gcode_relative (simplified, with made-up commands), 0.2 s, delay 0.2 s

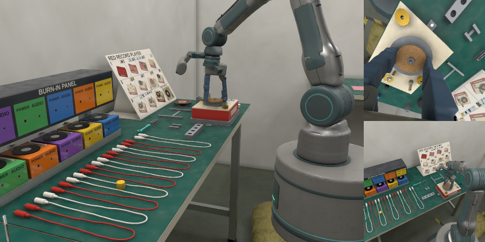R 450 -227 89, 9 3 -100, 95 30 9, 60. Base. Camera 205 1051 382, 26 -92 -29, -96 -27 -1

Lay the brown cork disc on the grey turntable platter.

G91 G1 X-0.2 Y-0.8 Z-0.1 A0.0 B0.0 C0.0 S51.7
